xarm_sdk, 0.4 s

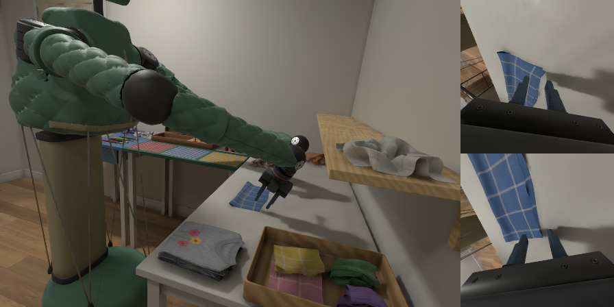R 809 -2 818, -40 10 -91, 91 -5 -41, 39. L 813 216 819, -41 -35 -85, 91 -7 -41, 33. Base. Camera 931 -849 1213, -29 92 -25, 94 32 8
right.set_servo_cartesian([808.9, -2.2, 817.6, -155.9, -4.1, 85.0])
right.set_gripper_position(304)
left.set_servo_cartesian([813.0, 215.8, 819.2, -154.2, 20.0, 95.1])
left.set_gripper_position(253)
base.move(0.0, 0.0, 0.0)

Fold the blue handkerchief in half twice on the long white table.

right.set_servo_cartesian([801.8, 1.4, 840.2, -163.6, -3.3, 90.1])
right.set_gripper_position(443)
left.set_servo_cartesian([807.5, 226.5, 841.7, -162.7, 20.3, 89.1])
left.set_gripper_position(292)
